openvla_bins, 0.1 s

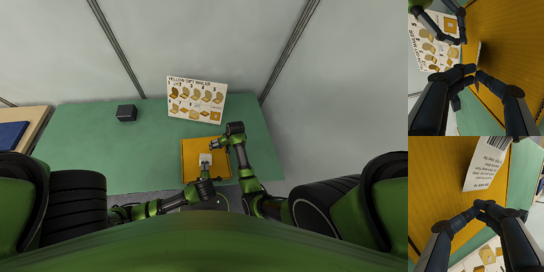R 51 73 853, -69 41 60, -72 -25 -65, 0, tips 0 -2 143, 12 4 146, -12 5 146. L 4 164 780, -1 -50 86, 0 86 50, 0, tips 0 7 143, 12 -7 145, -12 -8 145. Base. Head 0 62. Camera 893, 0 -47 -88

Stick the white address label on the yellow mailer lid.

128 129 128 128 128 128 0 128 128 128 128 128 128 128 128 128 130 125 128 128 127 126 1 128 128 128 128 128 128 128 128 128 128 128 128 128 128
